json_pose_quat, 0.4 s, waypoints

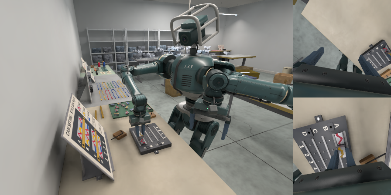R 421 25 65, 0 0 -100, 98 -18 0, 21. L 297 349 232, 0 0 -100, 39 -92 0, 110. Base. Camera 752 634 574, -49 -79 -38, -85 53 0
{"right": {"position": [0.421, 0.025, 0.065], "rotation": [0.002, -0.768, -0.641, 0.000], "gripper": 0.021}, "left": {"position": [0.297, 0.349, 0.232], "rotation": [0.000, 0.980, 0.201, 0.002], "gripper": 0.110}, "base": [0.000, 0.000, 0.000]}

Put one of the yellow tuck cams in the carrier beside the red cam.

{"right": {"position": [0.422, 0.024, 0.062], "rotation": [0.002, -0.767, -0.641, -0.001], "gripper": 0.012}}
